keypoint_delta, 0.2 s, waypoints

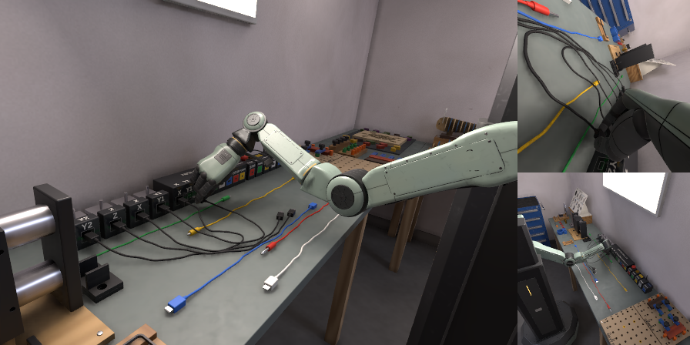R -132 383 844, -44 87 23, -46 0 -89, 4, tips 19 40 148, 22 72 150, 8 54 75, -14 52 67. Base. Camera 425, 3 33 94, 100 -9 0

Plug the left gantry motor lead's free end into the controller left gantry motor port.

R498501502498500497502500505t504520494i503479492m500500500r500499500 B500500500
